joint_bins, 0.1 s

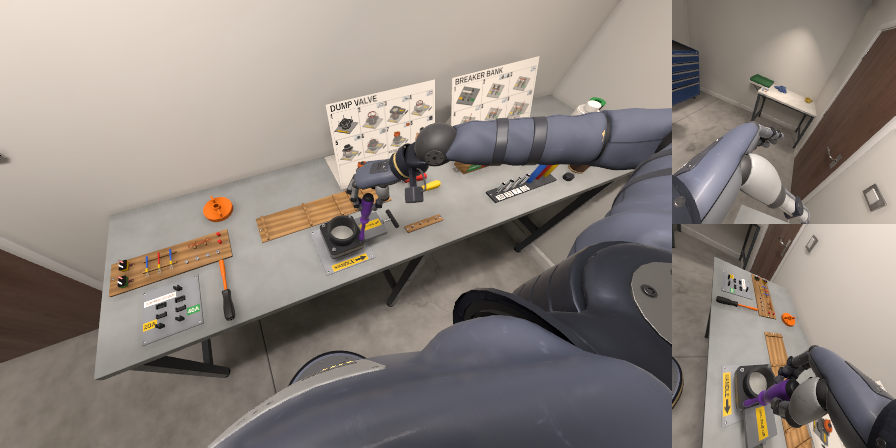R joints 89 75 -110 123 78 -37 0, 432 -238 1117, 0 -2 -100, 64 77 -2, 20, tips 15 28 124, 24 60 125, 5 65 125, -11 43 56, -22 42 51. L joints -1 139 22 138 -97 103 14, 398 405 1463, 74 40 -54, 48 -88 0, 96, tips 15 12 123, 21 -106 124, 4 -106 125, -13 -107 122, -28 -104 102. Torso joints 916. Base. Head -22 57. Camera 114 -26 1614, 50 -21 -84, -38 -92 0

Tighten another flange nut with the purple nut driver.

122 127 132 135 97 117 176 14 128 128 128 128 128 128 128 128 128 128 128 128 128 128 128 127 128 128 128 128 128 128 255 128 128 128 128 128 128 128 128 128 128 128 128 128 128 128 128 128 128 128 128 128
